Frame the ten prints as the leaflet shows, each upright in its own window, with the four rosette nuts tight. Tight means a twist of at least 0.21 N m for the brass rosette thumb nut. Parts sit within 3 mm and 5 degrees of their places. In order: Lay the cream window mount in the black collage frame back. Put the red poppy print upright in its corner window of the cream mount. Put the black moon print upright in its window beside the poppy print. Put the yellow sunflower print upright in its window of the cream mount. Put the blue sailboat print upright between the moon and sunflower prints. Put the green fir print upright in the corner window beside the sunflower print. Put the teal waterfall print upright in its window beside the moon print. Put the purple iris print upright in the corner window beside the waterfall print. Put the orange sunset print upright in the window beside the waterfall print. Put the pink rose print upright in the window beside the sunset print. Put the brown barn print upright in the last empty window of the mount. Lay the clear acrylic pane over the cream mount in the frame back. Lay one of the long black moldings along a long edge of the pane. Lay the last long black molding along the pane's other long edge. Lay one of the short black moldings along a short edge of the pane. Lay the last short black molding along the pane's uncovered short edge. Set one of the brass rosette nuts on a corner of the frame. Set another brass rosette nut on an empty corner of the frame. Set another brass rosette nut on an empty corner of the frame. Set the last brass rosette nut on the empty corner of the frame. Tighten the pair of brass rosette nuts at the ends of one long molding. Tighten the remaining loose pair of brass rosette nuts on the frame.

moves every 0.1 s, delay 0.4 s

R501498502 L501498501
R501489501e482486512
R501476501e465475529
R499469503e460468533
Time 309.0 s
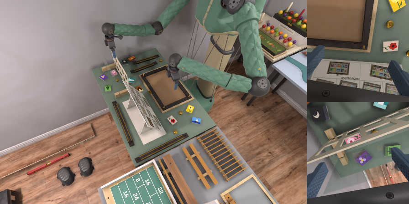C556 R421752540500600500533500406110e514743615 L538752460500600500533500406110e656699414

R500470503e466469524
R500502500499500499500
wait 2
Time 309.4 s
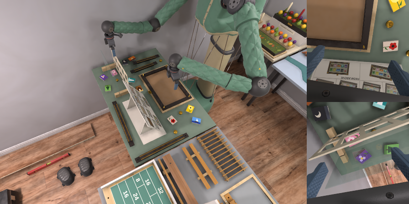C556 R423747538500600500534500406110e507739622 L539752460500600500533500406110e656698414

hold
hold
hold
B500503499
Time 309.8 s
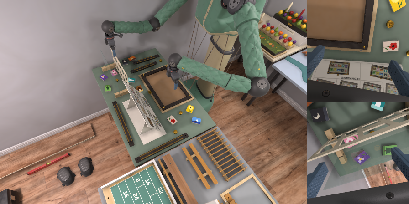C556 R423748539501600500534499406110e507739622 L538752461500600500533500406110e655699414

B499508497
B498513495
B498517494
B498522493
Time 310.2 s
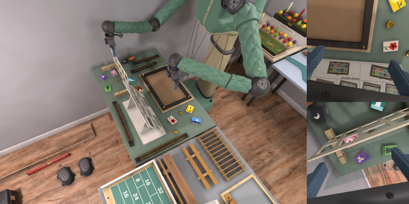C556 R423747539500600500534500406110e507739622 L538752460500600500533500406110e655699414

B498526491
B497530489
B497534488
B497538487
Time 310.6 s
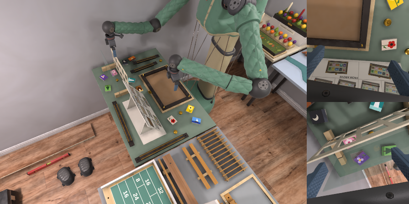C556 R425747536500600500532500405110e510739617 L539752456500600500531500405110e656698406

B496540486
B496543485
B496546483
B496547483
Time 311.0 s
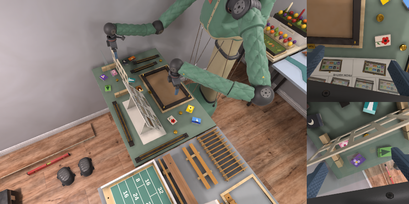C556 R428747531500600500529500404110e515739612 L539752448500600500528500404110e655698397

B496549482
B496550482
B495551482
B495552482
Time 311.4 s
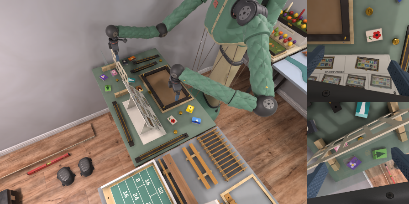C556 R432747525500600500524500403110e523739601 L540752435500600500524500403110e653698380

B496549482
B496549482
B496548483
B496547483
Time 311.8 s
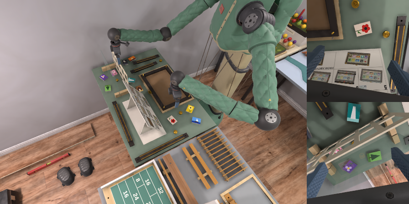C556 R437748516500600500519500402110e532739587 L540752421500600500519500402110e649698360

B496544484
B496541486
B497538487
B497534487
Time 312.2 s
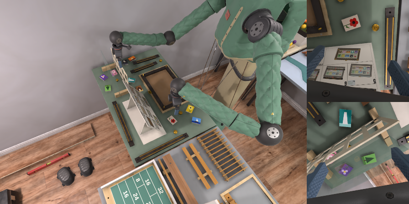C556 R441747508500600500514500401110e539739574 L539752408500600500514500401110e645699341

B497531488
B497527490
B498523492
B498518494
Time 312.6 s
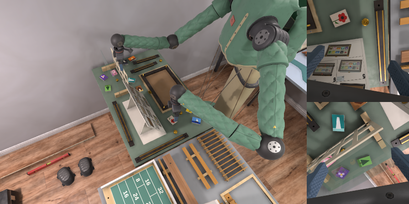C556 R444747500500600500510500400110e545739563 L538752396500600500509500400110e641699325

B499514495
B499509497
hold
hold
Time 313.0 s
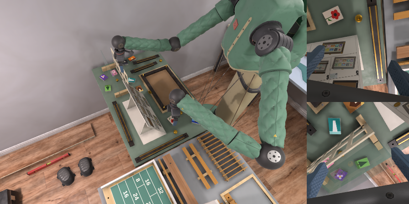C556 R446747496500600500507500400110e549739555 L537752390500600500507500400110e637699314

hold
R501483501500500504500 L494501513498503503466
R500466499500500508500 L485504526496506507500
R498449499499500512500e489487504 L477507540494509511500
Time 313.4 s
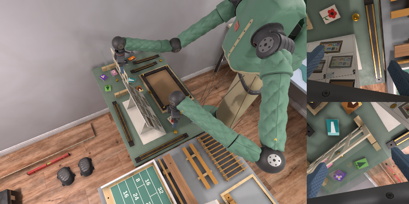C556 R447747495500600500506500400110e551739552 L536752387500600500506500400110e636699310

R497439500499500514500 L471508549491511513500
R497434501499500516500 L469508554490511514500
R497431501499500516500 L467508558489512514500
R497432502499500516500 L468508556489512514500
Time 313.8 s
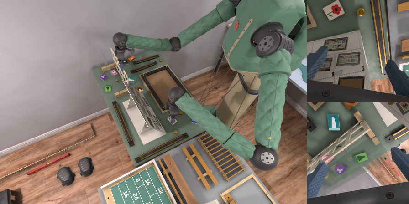C556 R446738495493600499506500400110e550738553 L532753395494600497500497400089e632703313

R497429501499500516500 L468509557488512514500
R498431501499500516500 L469510555487511513500
R498432500499499516500 L470510554487510512500e456519544
R498433500499500516500 L469510554487510512500e456514545
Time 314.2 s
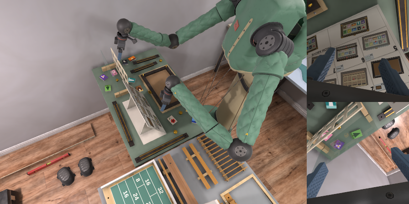C556 R444711494471596498506500400110e546733556 L518758417473595485486481403076e616720328

R498434500499500515500 L469510555486510512500e457512547
R499448501499500512500 L470511555485510512500e460511549
R500463501500500509500 L470511555485509512500e461508550
R501482501 L470512554485509511500e462505551
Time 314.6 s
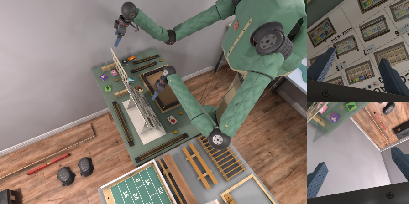C556 R443679495446584497507500400110e538722557 L502763443451583473476457413076e593732350

R501492501 L470512555485508510500e463503554
L471512553484507510500e466501555
L471512554483507510500e467499559
L471513554483506509500e470498561
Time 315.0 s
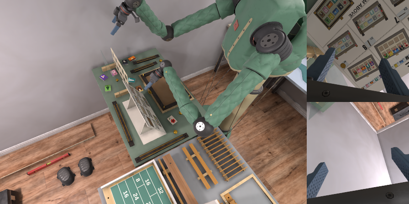C556 R442664494436577496506501400110e534716558 L490768463436568465474438426076e580735366

L471512554484506509500e472497564
L472512554483505509500e475495567
L472513553483504509500e479494570
R502498500 L471513554482504509500e483494577
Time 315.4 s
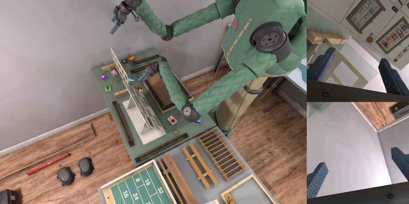C556 R442663495436577497506501400110e534715558 L477773486424549457478418447076e566736389

L473513552483503508500e490494579
L474514551483502508500e496494584
L476515547484502507500e504496586
L482516536488501506500e510498576
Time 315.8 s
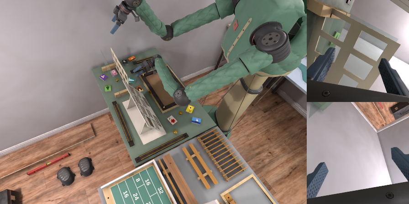C556 R442663495436577496506501400110e534715558 L464779509416526453487405471076e555734416

L489514522493501503500
L496509507497500501500
L500502500
L501499497
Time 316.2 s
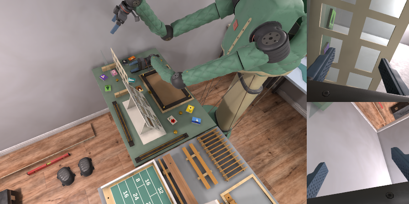C556 R442663495436577496506501400110e534715558 L453785531412504452498400496076e552731449

hold
hold
hold
R503498500 L502497500
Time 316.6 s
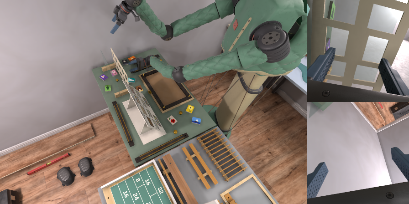C556 R442663495436577496506501400110e533715557 L451789534412499452501400500076e555731462

R503497499 L503496499
R503497498
hold
hold
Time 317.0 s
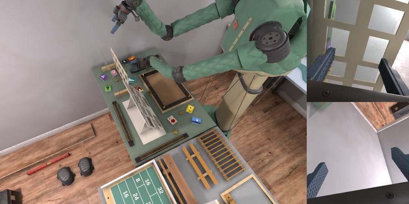C556 R442663495436577496506501400110e534715557 L450789534412500452500400500076e555731463

hold
L486498494500501500500
L470499489
L462499486500501500500
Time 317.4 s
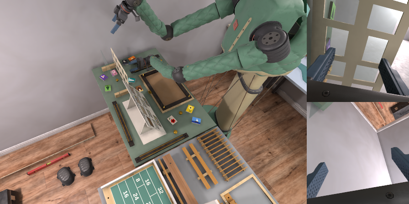C556 R442663495436577496506501400110e534715557 L451788534412500452500400500076e555731462

L464499487
L472498486500501500500
L484498490500501500466
L493498493
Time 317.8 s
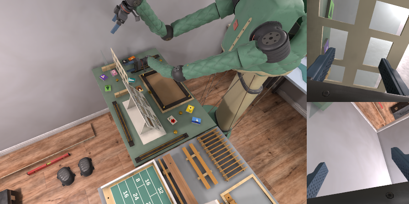C556 R442663495436577496506501400110e534715557 L442789532412500452500400500076e554730464

hold
hold
hold
R501498499
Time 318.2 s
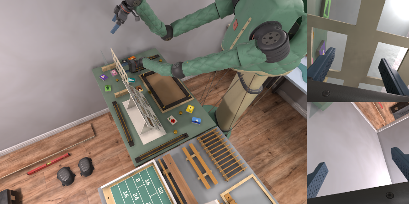C556 R442663495436577496506501400110e534715557 L431789527412499453500400500076e554727469

hold
L503497499500500500494
hold
hold
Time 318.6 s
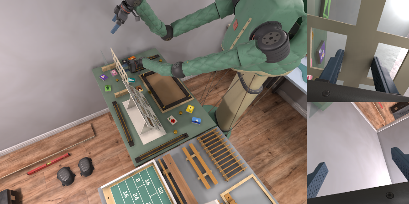C556 R442663495436577496506501400110e534715557 L431789527412500453500400500047e554727469

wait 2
R502484499
R502471499
R502467498
R502473498
R502483499
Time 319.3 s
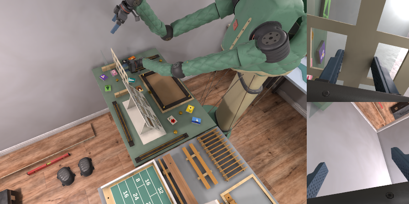C556 R442663495436577496506501400110e533715557 L431789527412499453500400500047e554727469

hold
hold
hold
hold
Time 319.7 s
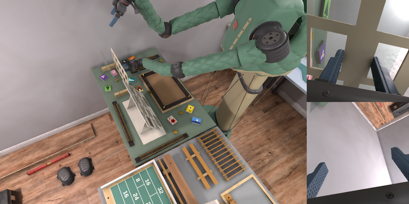C556 R442651495436577496506501400110e530707555 L431789527412499453500400500047e554727469

hold
R502499496
hold
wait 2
L502485499
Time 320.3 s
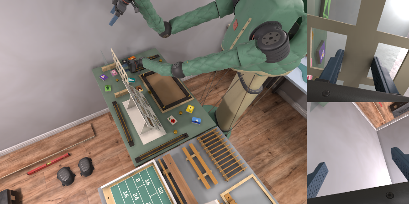C556 R442650495436577496506501400110e529706555 L431789527412499453500400500047e554727469

L502472499
L501462498e487485485
L504461499501500499500
L515465502503500495500
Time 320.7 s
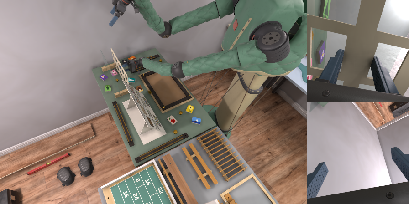C556 R442650495436577496506501400110e529706554 L431789527412500453500400500048e553727467

L530477505505500490500
L546490507508499484500e500506475
L557502507510499479500e506513475
L563509505512499476500e511520476
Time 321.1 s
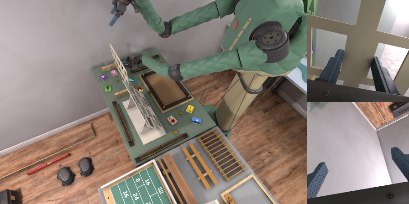C556 R442650495436577496506501400110e529706554 L432776527411501454499400500047e547722458

L564512501512499475500e515523477
L564513497512499475500e518525476
L565515493512499475500e521527475
L564517488513500474500e525529473
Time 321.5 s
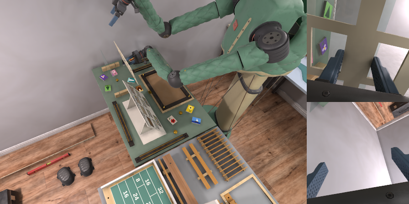C556 R442650495436577496506501400110e529706555 L449771530415526455476403489047e547724443

L562517484513500474500e527528472
L562519479513499474500e531529469
L559520476512499475500e532528469
L558522471512500475500e535527465
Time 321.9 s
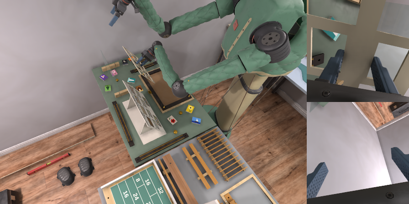C556 R442650495436577496506501400110e529706555 L476777530431562462444422472047e554735431

L555521469512500476500e537524464
L553521465512499476500e539522462
L549522464511499477500
L539528469509500482500
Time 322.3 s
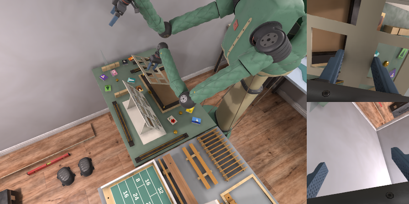C556 R442650495436577496506501400110e529706555 L501785522460588477421453460047e567747417

L527532478506500488500
L515529488503500493500
L506521497
L501510501
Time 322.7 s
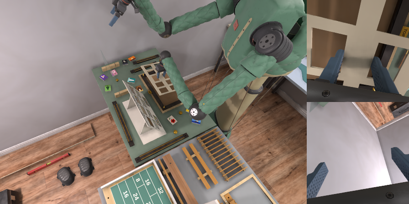C556 R442650494436577496506501400110e529706555 L523794509492599494411490455047e584756401

hold
hold
hold
L503506499
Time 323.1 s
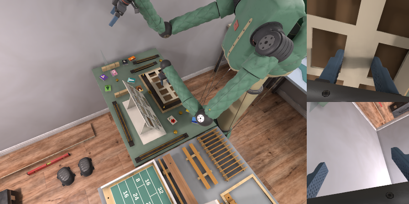C556 R442650494436577497506501400110e529706555 L530805503503600500410503456047e592760395

L504513499500499499500
L504515499
L503511499
L499506501501500500500
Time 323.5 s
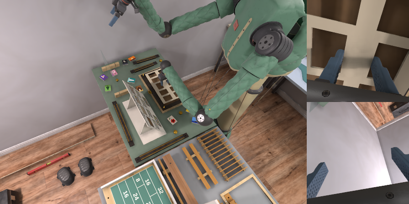C556 R442650494436577496506501400110e529706555 L530806503503600499410503456047e592760395

L495502502
L494503501500500502500
L496506500500501505500
L498505498
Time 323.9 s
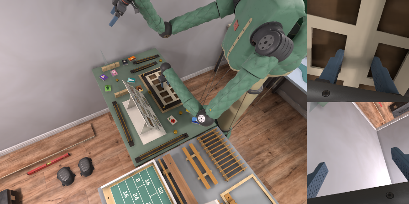C556 R442650494436577496506501400110e529706555 L531812502504600500411504455047e594761395

L499503498
L500501497
hold
hold
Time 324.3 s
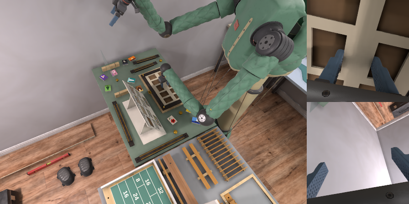C556 R443650494436577496506501400110e529706555 L530814503502600500411502454048e595762395

hold
L501498500500500500500
hold
hold
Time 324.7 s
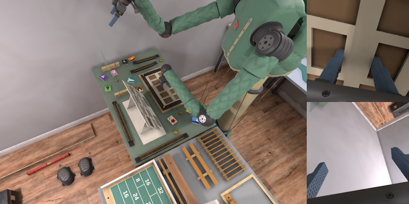C556 R442651494436577496506501400110e529706555 L530816503501600501411502454047e596762395

hold
L501498500500500500510
hold
hold
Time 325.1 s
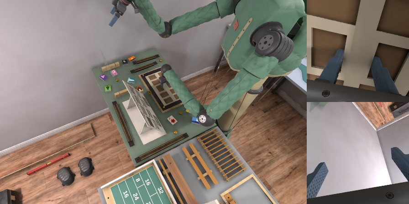C556 R442651494436577496506501400110e529706555 L530816503501600501411502454047e596762395

L501499500
R504503498502497500482 L501496500499500501500
R512513491507490499500 L500488499499501501500
R521526484513483497500 L500476495
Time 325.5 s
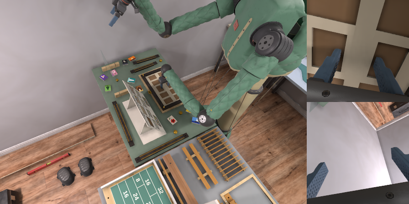C556 R442650494436577496506501400110e529706555 L530815503501600501411502454057e596762395

R529537478519476495500 L501461488
R534544474522471494500 L505453477
R535547472522469494500e506509520 L509455462
R537548471521467494500e499492535 L511460450
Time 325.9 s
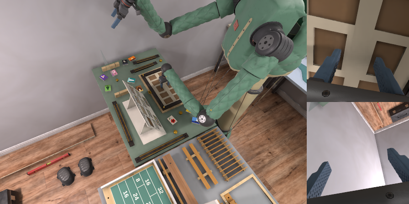C556 R445655492437578496516508402092e530708556 L530812502501600501411501455057e595762394

R537548471520467494500e491472548 L512462446
R536549473520467494500e487457548 L512463446
R535548475518467493500e486450538 L511464448
R535549475517466492500e487454523 L511464446
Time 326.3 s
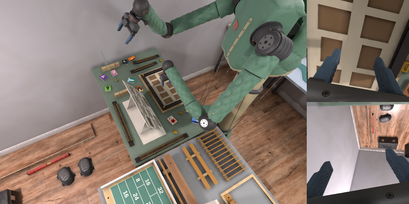C556 R459674481445583497555533423092e532713562 L532794490500600501411501455057e595757385

R535550475516466492500e493478506 L512465445
R535549474515466493500e497497491 L512466446
R535549473514466493500 L512466445
R534548474513466494500 L512467446
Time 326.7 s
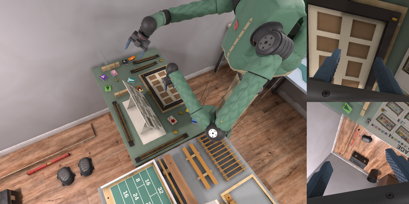C556 R474695469454589497585543470092e528697581 L537779467500600501411501455057e601749364

R534549476512466494500 L512468446499500500500
R534549477512466494500 L512469445
R534550476511465494500 L512469443
R534550475510465494500 L512470443
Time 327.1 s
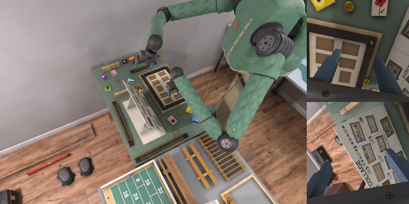C556 R488717457464593498590535524092e526692581 L542765443500600501411501455057e610737344

R534551475509466493500 L512471442
R533550475508466493500 L512472444
R532551476507465494500 L512473444
R532550477506466494500e507521471 L511476450
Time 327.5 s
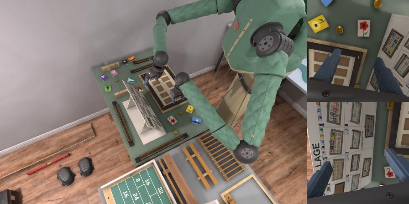C556 R502739447473596499568520570092e526696574 L547752419500600500411500455057e623720325

R532550477505466494500e509523470 L509481463
R533552477505465494500 L506487476
R531549477503467494500 L502493490
R532551476503466493500
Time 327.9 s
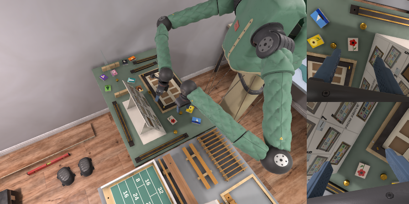C556 R515761436483599499526505596092e527701564 L552741395500600500411500455057e639694308

R530548477502467494500
R528544479501470495500
R524534484500476496500 L502499502
R515520491500485498500
